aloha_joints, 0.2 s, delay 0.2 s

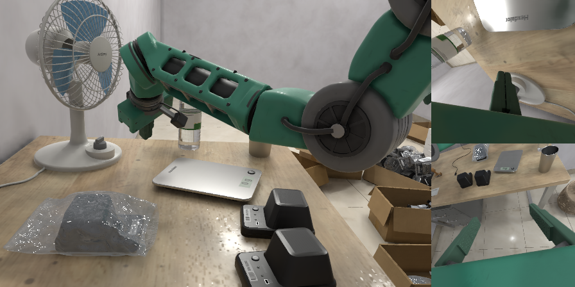R joints -4 -21 82 35 99 -131 135, 424 -21 953, -23 75 -62, 96 28 -2, 104. L joints 56 -5 16 89 48 -83 24, 386 640 827, 59 19 -78, -71 58 -40, 0. Torso joints 317. Base. Camera -388 409 1085, 95 8 -32, 10 -99 6
[0.974, -0.079, 0.274, 1.556, 0.834, -1.450, 0.413, 0.00, -0.071, -0.362, 1.423, 0.611, 1.736, -2.280, 2.359, 1.00, 0.317, 0.000, 0.000, 0.000]

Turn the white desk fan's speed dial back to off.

[1.060, 0.008, 0.222, 1.480, 0.920, -1.329, -0.061, 0.38, -0.071, -0.363, 1.423, 0.612, 1.736, -2.280, 2.359, 1.00, 0.317, 0.000, 0.000, 0.000]
